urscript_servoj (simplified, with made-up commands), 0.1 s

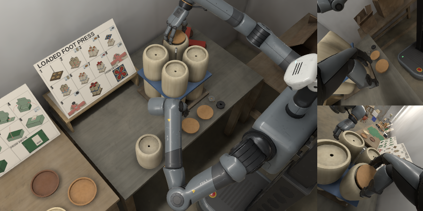R joints 81 33 -33 56 94 -94 -48, 681 -83 339, 0 2 -100, 5 100 2, 81, tips 17 -1 124, 28 96 126, 6 95 124, -14 43 57. L joints 16 52 -5 130 94 -94 -39, 423 177 185, -1 -1 -100, 5 100 -1, 57, tips 17 -10 124, 27 -84 125, 6 -84 125, -13 -40 66. Torso joints 575. Base. Camera -1 740 1399, 37 -38 -84, -72 -70 0
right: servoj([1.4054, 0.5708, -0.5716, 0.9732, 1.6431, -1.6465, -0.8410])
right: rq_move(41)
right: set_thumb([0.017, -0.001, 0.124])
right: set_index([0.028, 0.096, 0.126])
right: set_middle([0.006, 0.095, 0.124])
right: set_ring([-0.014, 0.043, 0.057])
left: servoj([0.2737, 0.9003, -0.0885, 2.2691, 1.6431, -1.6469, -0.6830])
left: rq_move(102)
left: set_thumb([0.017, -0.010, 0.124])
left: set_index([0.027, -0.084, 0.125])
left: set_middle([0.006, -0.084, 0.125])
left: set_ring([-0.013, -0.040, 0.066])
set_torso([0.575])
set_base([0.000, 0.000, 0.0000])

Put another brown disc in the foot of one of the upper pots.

right: servoj([1.4052, 0.5679, -0.5734, 0.9685, 1.6427, -1.6463, -0.8429])
right: rq_move(38)
right: set_thumb([0.017, -0.002, 0.124])
right: set_index([0.028, 0.097, 0.126])
right: set_middle([0.006, 0.096, 0.124])
right: set_ring([-0.014, 0.042, 0.057])
left: servoj([0.2641, 0.8878, -0.1286, 2.2763, 1.6027, -1.6207, -0.6848])
left: rq_move(22)
left: set_thumb([0.017, 0.006, 0.124])
left: set_index([0.028, -0.100, 0.125])
left: set_middle([0.006, -0.101, 0.125])
set_base([0.000, 0.000, 0.0001])
